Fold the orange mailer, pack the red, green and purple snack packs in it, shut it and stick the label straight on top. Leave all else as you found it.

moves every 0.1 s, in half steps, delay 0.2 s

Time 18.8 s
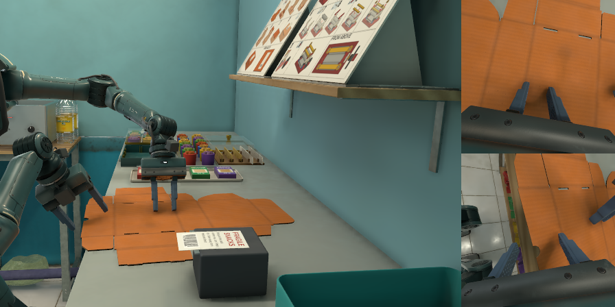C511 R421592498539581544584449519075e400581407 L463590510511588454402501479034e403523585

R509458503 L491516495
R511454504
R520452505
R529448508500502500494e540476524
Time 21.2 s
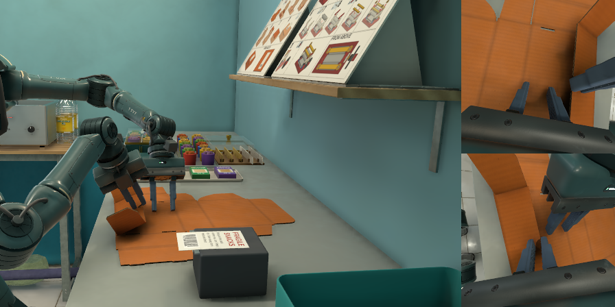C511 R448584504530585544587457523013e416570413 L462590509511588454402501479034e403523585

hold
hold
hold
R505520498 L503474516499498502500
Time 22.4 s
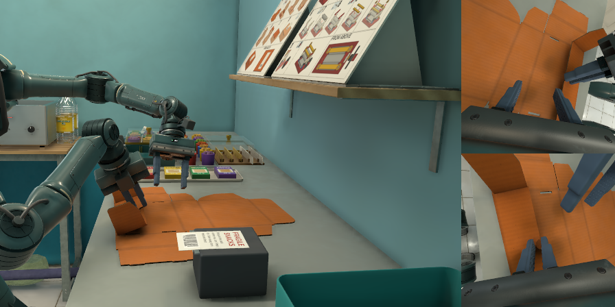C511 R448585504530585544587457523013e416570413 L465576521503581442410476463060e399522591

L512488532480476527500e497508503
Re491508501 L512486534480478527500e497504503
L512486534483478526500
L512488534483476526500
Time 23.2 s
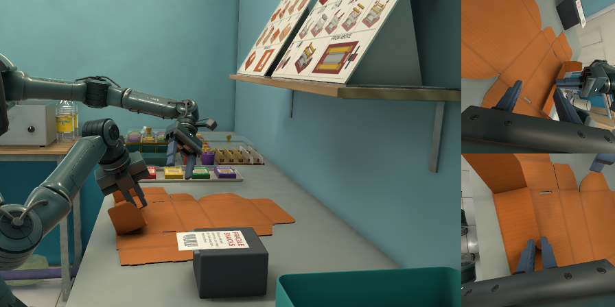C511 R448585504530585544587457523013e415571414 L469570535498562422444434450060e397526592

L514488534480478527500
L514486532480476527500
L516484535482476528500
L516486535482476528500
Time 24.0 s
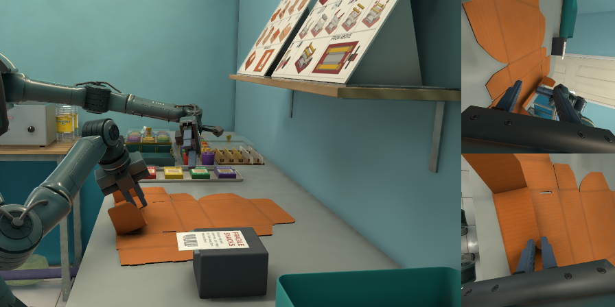C511 R448585504530585544587457523013e415571414 L475563550508540409491409460060e396530592

R499492497498500499519 L514488534483478526500
R494480498501500492500 L510492520489486515500
R489474496503500486500
R475486493499500502500
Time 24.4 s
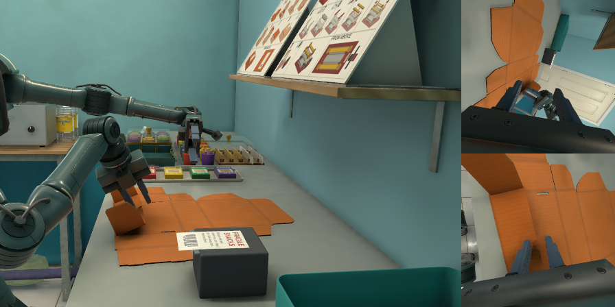C511 R449582504531584544587456523036e416570414 L478560557516530406514405472060e396531592

R463502490495500521500
R457510490491500533500
R457512490490500535500
R463512492490500535500e509494511
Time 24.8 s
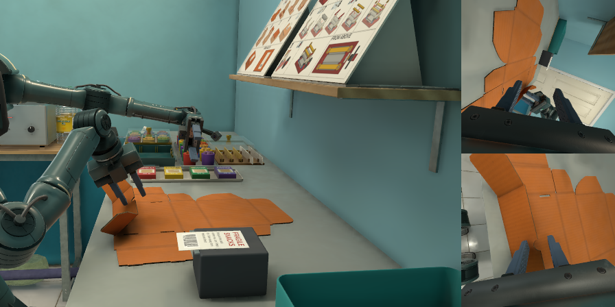C511 R443580502526587542589461524036e417570414 L478560557517529406514405473060e396531592

R471512492492500535500e516484503
R479512495492500535500e521476501
R485510495491500533500e521476501
R491506497495500521500e513484500
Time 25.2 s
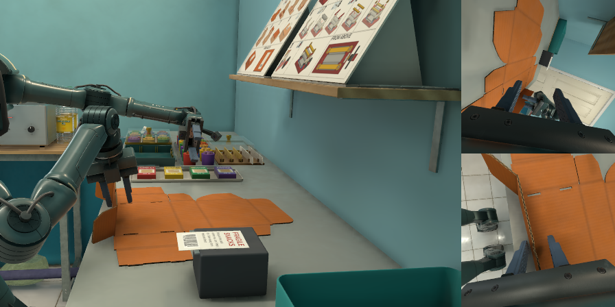C511 R436583500503593536596487526036e419567416 L478560557517529406514405473060e396531592

hold
hold
R500500500500500500464
hold
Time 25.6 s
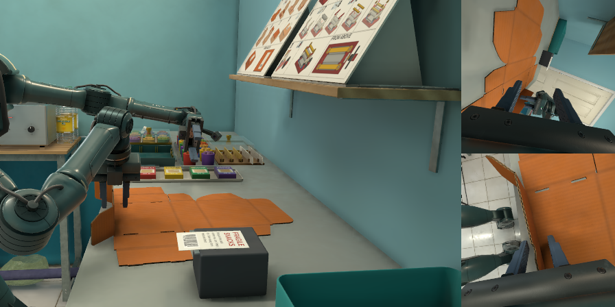C511 R434584500491594533597500526036e421565416 L478560557517529406514405473060e396531592

hold
hold
hold
hold
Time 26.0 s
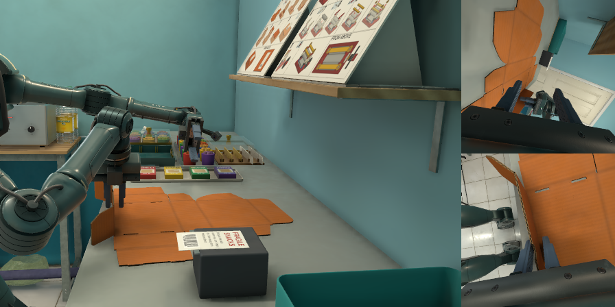C511 R434584500491594533597500526010e421565416 L478560557517529406514405473060e396531592

hold
hold
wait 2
R492490497504502499500
R484476497510504501500
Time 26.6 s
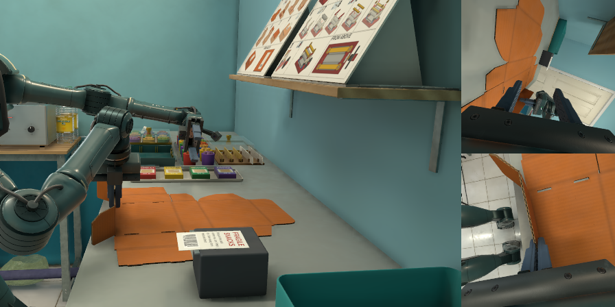C511 R434584500491594533597500526003e421565416 L478560557517529406514405473060e396531592

R480468495514504503500
R481468494513504505500
R481470494513504505500
R481470494513504505500
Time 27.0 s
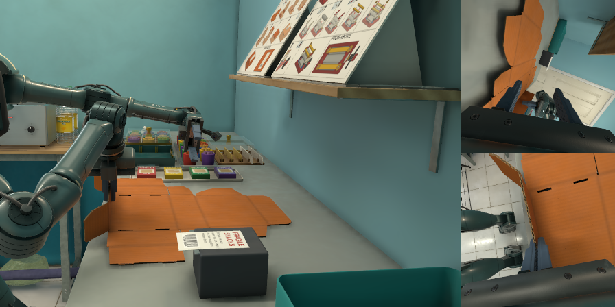C511 R430578499491591541597499523003e420566412 L478560557517529406514405473060e396531592

R481470494514504503500 L498506493
R482470492514504503500 L498512487
R482470492514504503500 L499516485
R482470492514504503500 L499516483
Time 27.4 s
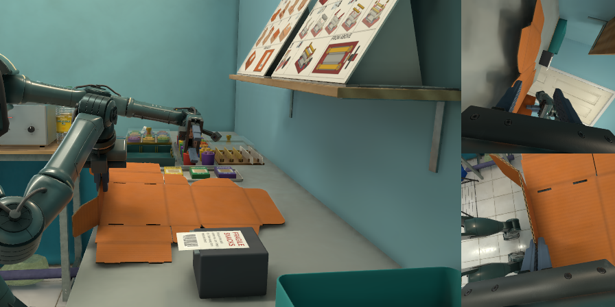C511 R427572497490587549598500521003e418566410 L478561556517529406514405473060e396531592

R480470491514504503500 L498518482
R482472492514502503500 L499516485
R489482494 L499510491
hold
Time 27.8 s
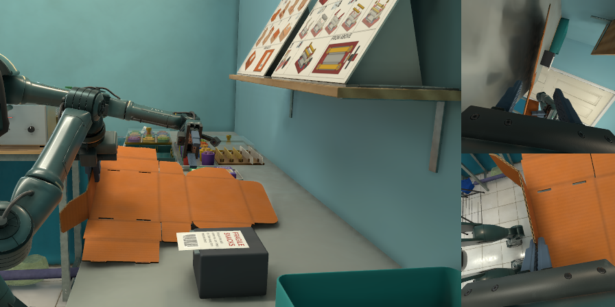C511 R423566495490582557598499518003e416567406 L477564553517529406514405473060e395533593

L500500500
hold
L502500494
R500500500502500501500 L508510465
L514518433497500501470
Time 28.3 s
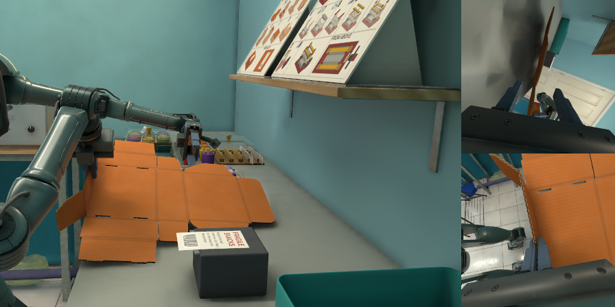C511 R422565495490580559598499518003e415567404 L477565552517529406514405473060e395534593

L514522420
L513522424
L513522431
L512520434
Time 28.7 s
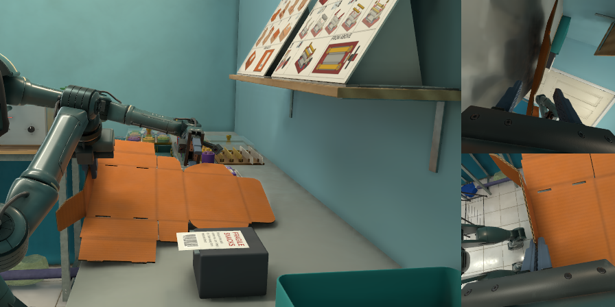C511 R422565495490580559598500518003e415567404 L480568539517528405515404474060e398537589

L508512458
hold
hold
L499500502500500500470
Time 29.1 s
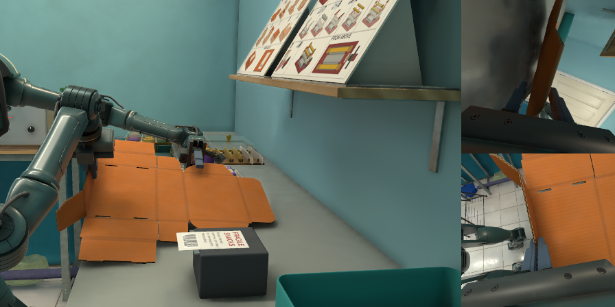C511 R422565495490580559598500518003e415567404 L482572528517528405515405474034e400539585

L500500500
hold
hold
hold
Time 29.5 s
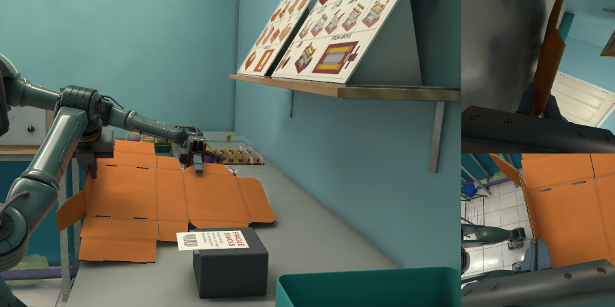C511 R422565495490580559598500518003e415567404 L482572528517528405515405474008e400539585

hold
L500498500499500497500
R502506505498502499500 L504492499499504485500e503496497
R506514508494502500500 L510488497500508470500
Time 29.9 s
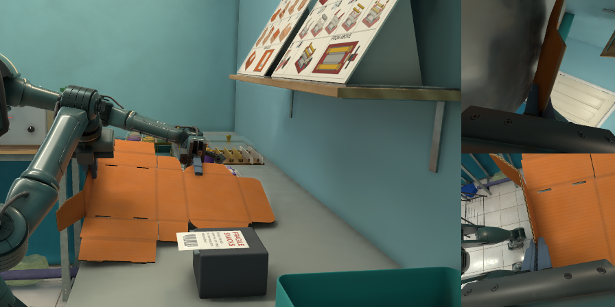C511 R422565495490580559598500518003e415568404 L482572528517528405514404474003e400539585

R508516509492500499500 L510484497500510462500
R508516507492500499500 L508486496498508461500
R508516507492500497500 L503484497498508461500
R510516508492502497500 L501486498500508462500
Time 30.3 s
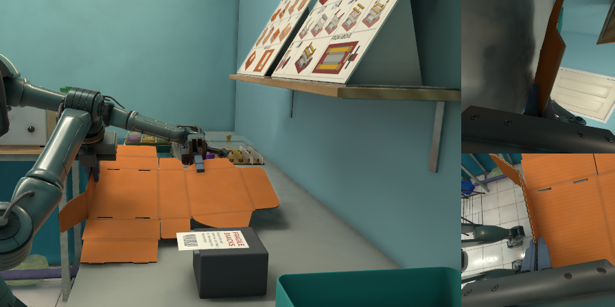C511 R423568496490583555598500518003e416567407 L484569527517523404490404475003e401539583

R510518508494502498500 L496486499501508460500
R510516508494502498500 L494488498499508460500
R511516506492502497500 L491488497499508460500
R513516506492502497500e503502516 L488490498501508460500
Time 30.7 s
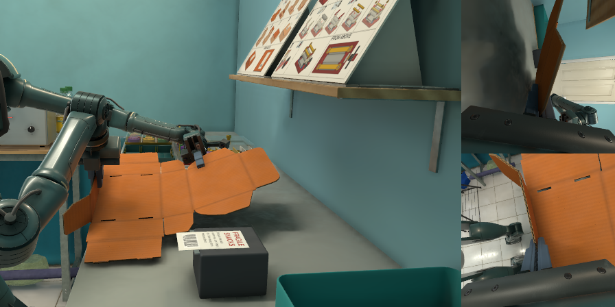C511 R425572498490586550598500518003e418567409 L484566527518518403462410476003e400540584

R514516507494502498500 L484494499501508460500
R514514507495504496500 L482496498500508462500
R514512507493504496500 L478496497500508462500
R514512507493504496500 L475498498501508460500
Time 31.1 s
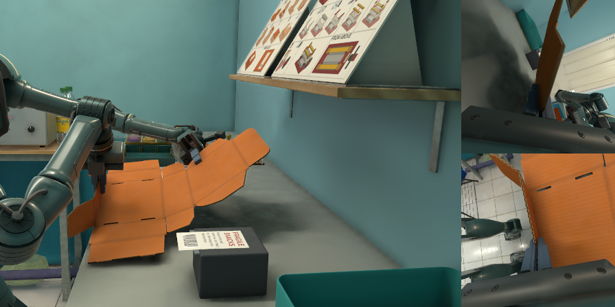C511 R426576499490589545598502519003e418567412 L482563528519512403438425479003e397543586

R516514508494504494500 L473502497501506460500
R517514506496504494500 L471504499502506463500
R515514505495502496500 L469506498502506463500
R515514505493502496500 L470508500500506462500
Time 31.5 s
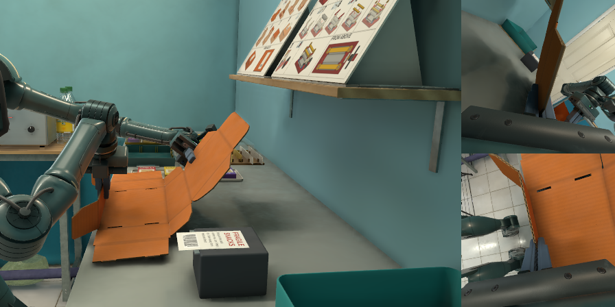C511 R428579500491591540598501518003e419567414 L478562528519507402418446481003e393546589

R515516505493504496500 L470510500500504462500e478514514
R513514505493504496500 L468510500502504463500
R511510504495502496500 L466508499504502463500
R508508503 L465508497504502463500
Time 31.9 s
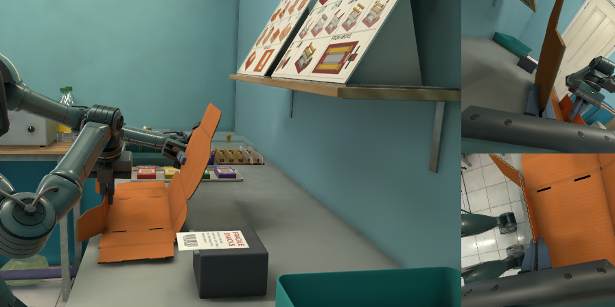C511 R430583501492593536598501518003e420566415 L473563528519502402407467482003e389549591

R506504502499502497500 L464504494506502464500
L463502492507502468500
L461504491
L458508492502502501500
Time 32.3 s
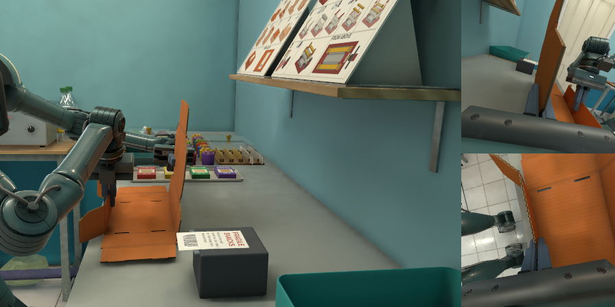C511 R430584502493594534598501518003e420566417 L466563528519499402402494482003e383552595

L458512492501502511500
L461518491499502515500
L461524491499504515500
L465526490499504515500
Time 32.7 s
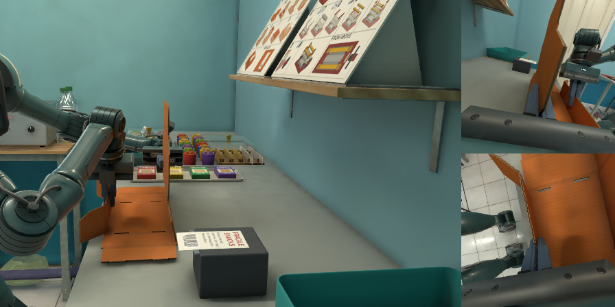C511 R430584502492594534598501519003e420566417 L458565527519499402402497481003e375554600

L493514496498502525500
L523500501494502536500
L543490504495502539500
L547492505496502537500
